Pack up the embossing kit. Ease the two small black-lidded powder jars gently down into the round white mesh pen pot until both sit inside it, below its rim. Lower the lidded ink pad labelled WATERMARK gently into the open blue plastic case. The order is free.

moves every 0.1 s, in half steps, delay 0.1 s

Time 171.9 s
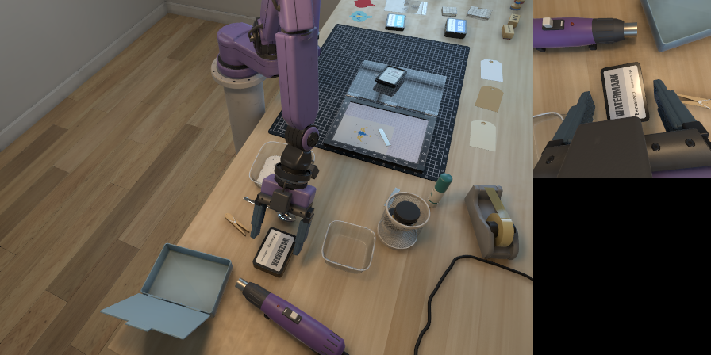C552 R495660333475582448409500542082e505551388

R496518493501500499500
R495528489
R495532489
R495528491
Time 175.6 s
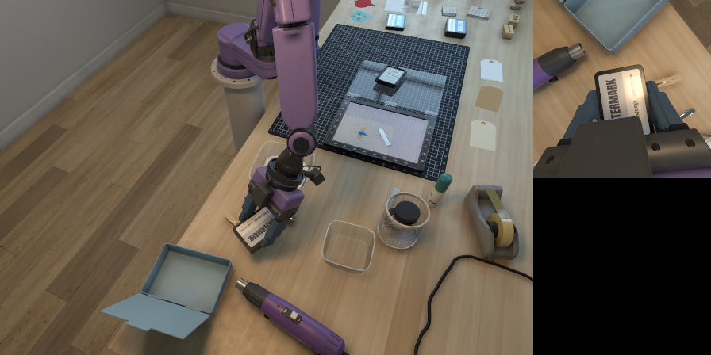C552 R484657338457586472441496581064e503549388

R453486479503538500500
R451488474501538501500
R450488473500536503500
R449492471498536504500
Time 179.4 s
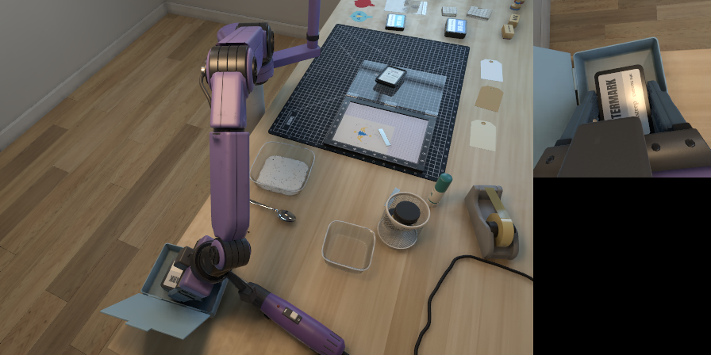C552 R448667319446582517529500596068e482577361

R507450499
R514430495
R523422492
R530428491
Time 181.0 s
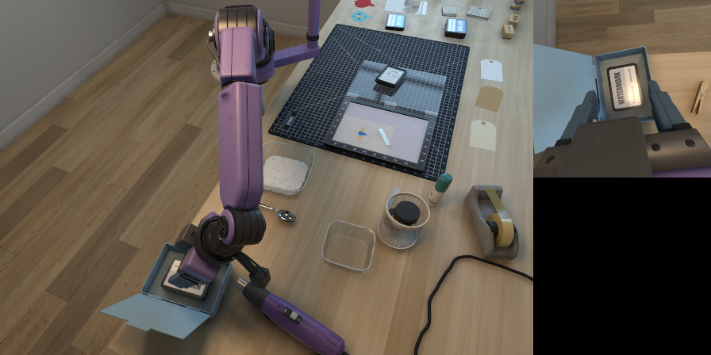C552 R455645317446582517529500596068e486566367

done
